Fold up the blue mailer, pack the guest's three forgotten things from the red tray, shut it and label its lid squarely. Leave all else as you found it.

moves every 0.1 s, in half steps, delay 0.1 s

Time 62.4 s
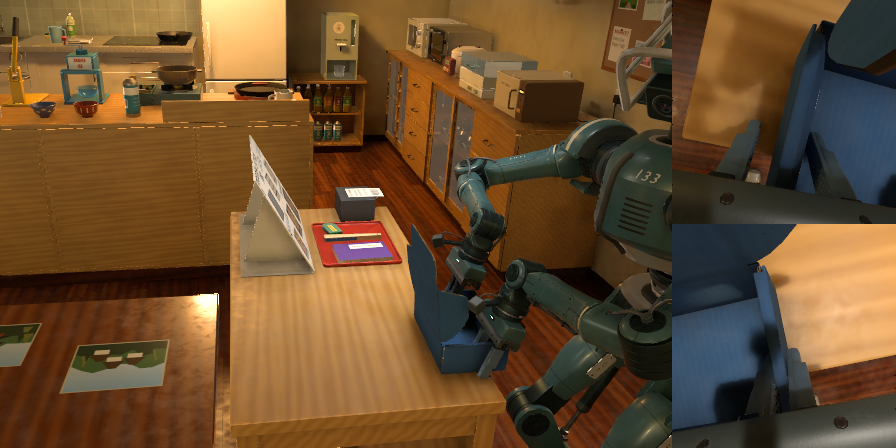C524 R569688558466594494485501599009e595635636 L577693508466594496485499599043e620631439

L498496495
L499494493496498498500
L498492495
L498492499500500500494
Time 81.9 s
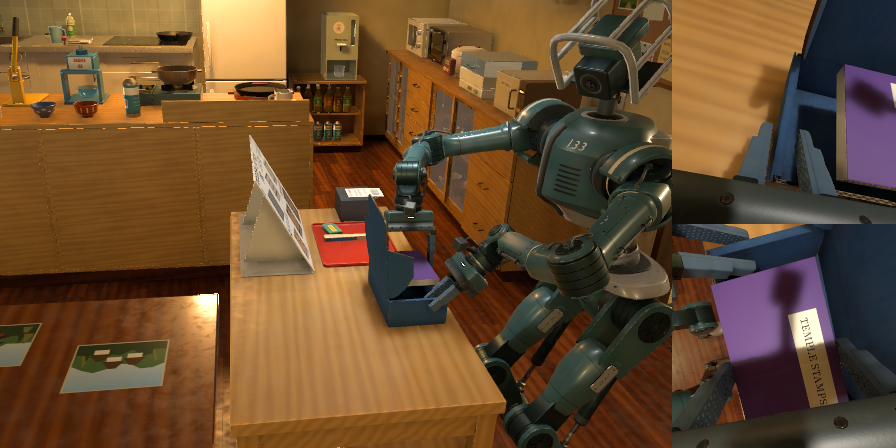C524 R549673580503595469401498484100e569626669 L558683551428568488484500599024e608624486

R488528477 L497500497
R491540481 L497500497
R497546492
R499550497 L498500499500500500497
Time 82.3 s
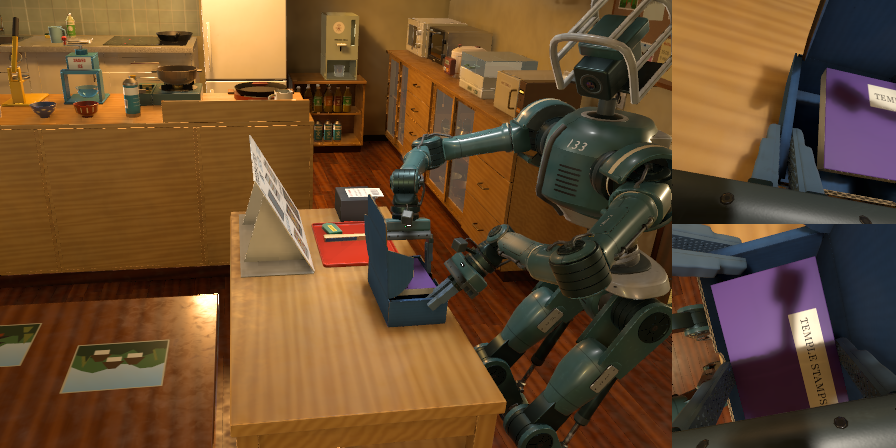C524 R547678576504595469401499484100e569628665 L558683551428568489485500599010e609624485

R500550500
R500540500
R500530500
R500520500
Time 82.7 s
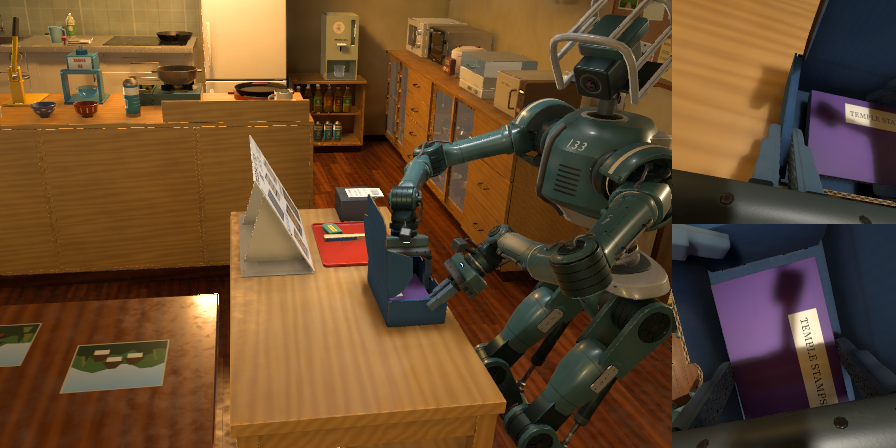C524 R547688576504595469401499484100e570633664 L557683551428568489485500599009e609624485

R502514501
hold
R500504500
hold
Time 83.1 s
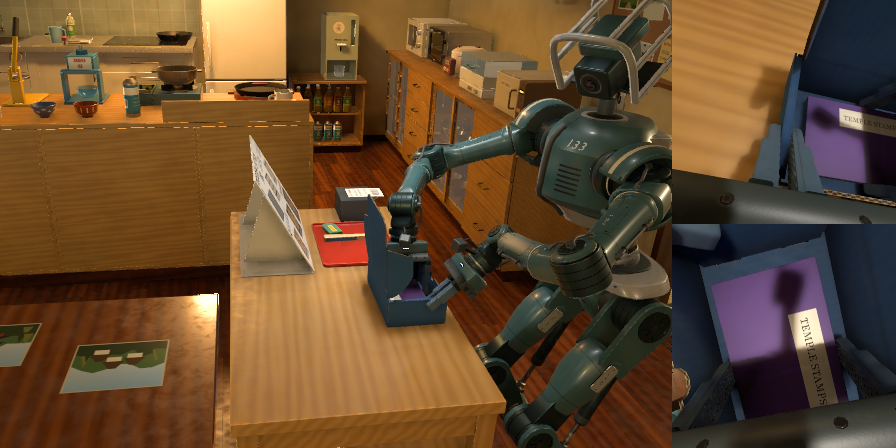C524 R547691576504595469401499484100e571634664 L557683551428568489485500599009e609624485

hold
R500500500500500500500
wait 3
R500500500500500500510
R500500500500500500504
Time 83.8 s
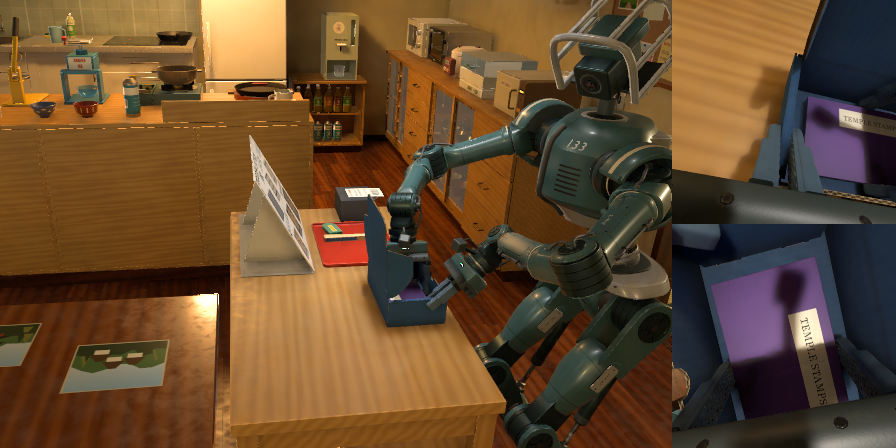C524 R547691576504595469401499484100e571634664 L557683551428568489485500599009e609624485

hold
hold
hold
hold
R500482500501500503500
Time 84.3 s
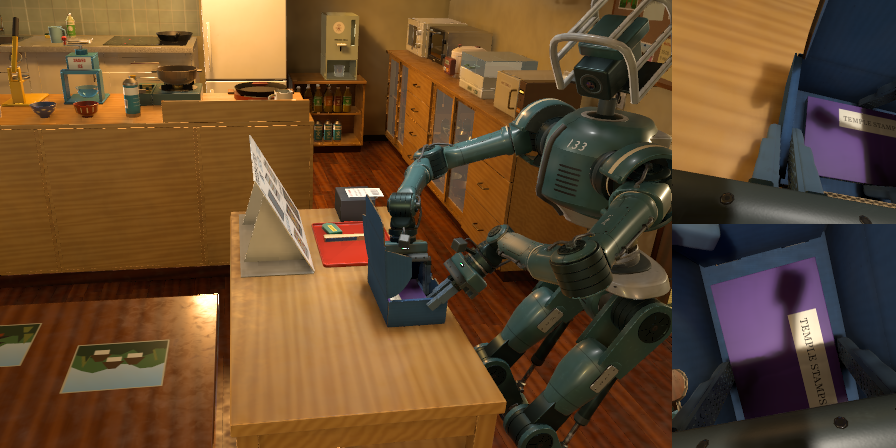C524 R547691576504595469401499484103e571634664 L557683551428568489485500599009e609624485

R500460500
R501424503
R499406506
R499436506
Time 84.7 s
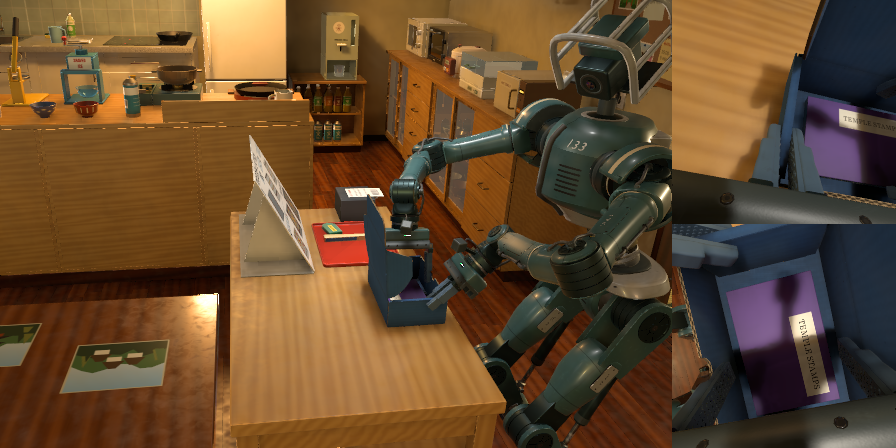C524 R547680576503595469401498484104e570630665 L557683551428568489485500599009e609624485

R501478503
R500500500
hold
R503500508500504500460
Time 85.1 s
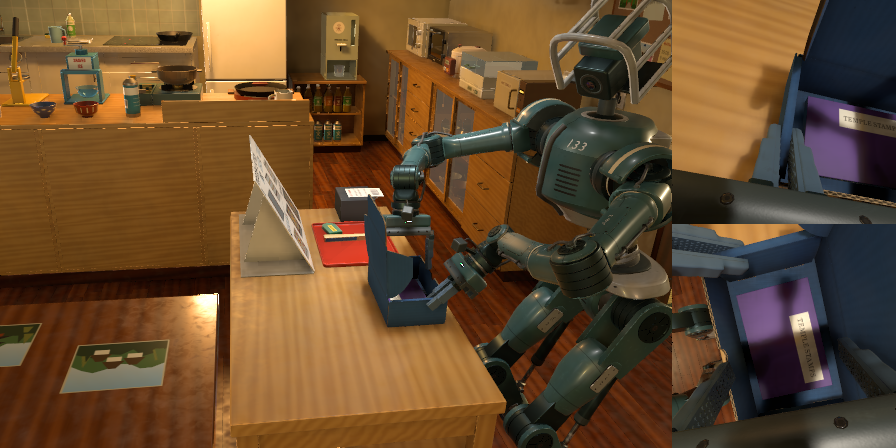C524 R547674577503595469401498484104e569627665 L557683551428568489485500599009e609624485

R520488548505520498460
R535478588511540496460
R531478593510558498500
R517486580507570499500
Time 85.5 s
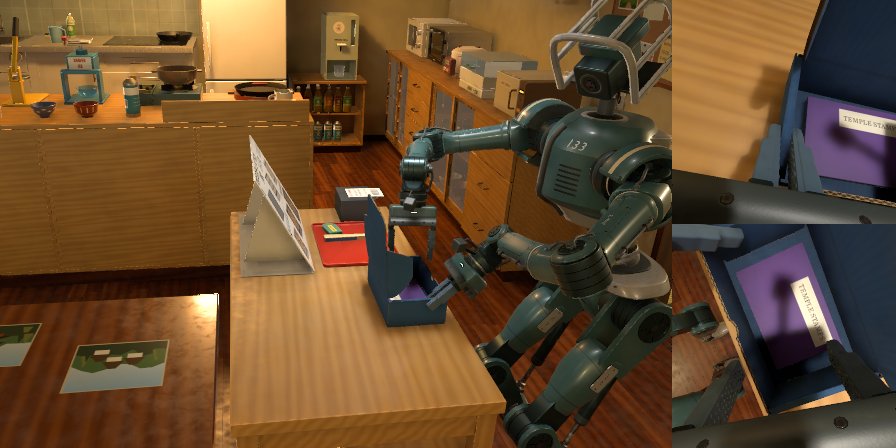C524 R552671589499596474400500505079e570625674 L557683551428568489485500599009e609624485

R506494566503578499500
R499498561501582498500
R497498560501584498500
R498496558500584500500
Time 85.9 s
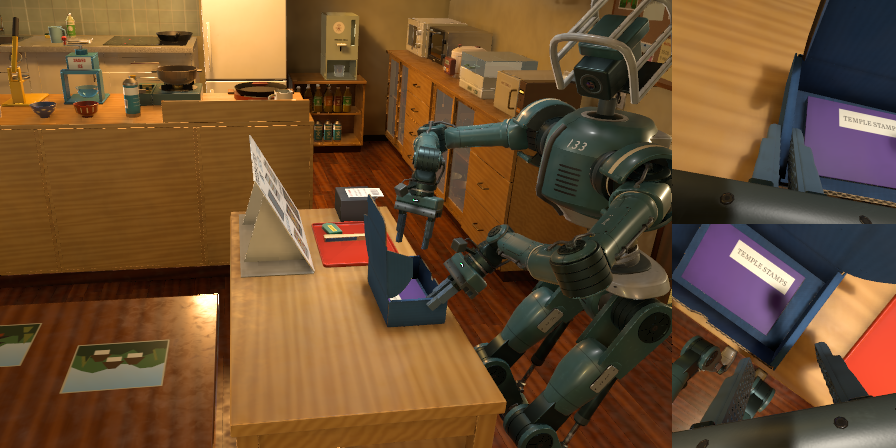C524 R553670604486597480420500560061e575624687 L557683551428568489485500599009e609624485

R497498560500584500500
R489500565500584500500
R466500577500584500500
R441502590502582501500
